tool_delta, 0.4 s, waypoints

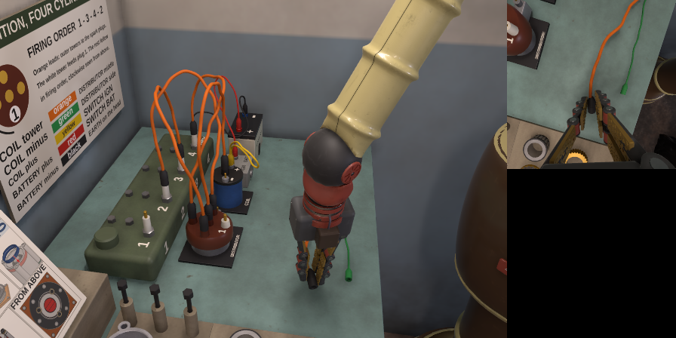R 101 617 598, -2 98 18, 99 -1 16, 16. Base. Camera 1471, 0 55 83, 100 0 0

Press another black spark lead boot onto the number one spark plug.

R538415486513541470494 B500500500
